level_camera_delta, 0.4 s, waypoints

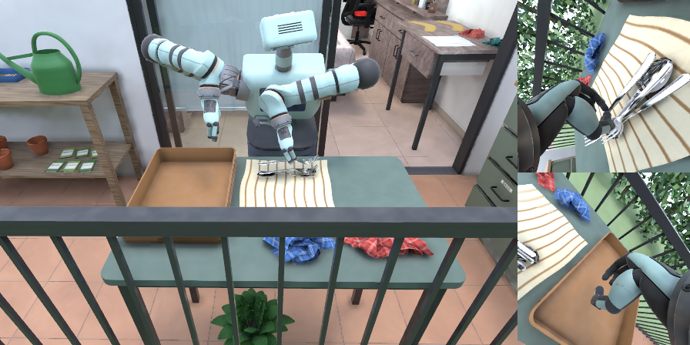R -140 496 862, 1 99 13, -3 13 -99, 7, tips 15 25 91, 15 54 92, 6 36 62. L 93 591 864, 34 94 4, -11 0 99, 0, tips 15 -30 91, 17 -44 92, 6 -37 54. Base. Camera 1468, -1 59 81, 100 2 0

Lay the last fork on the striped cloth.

R500500500500500500501t500500500i500500500m500500500 L498514501500497500500t501495498i500504498m500500500 B500500500
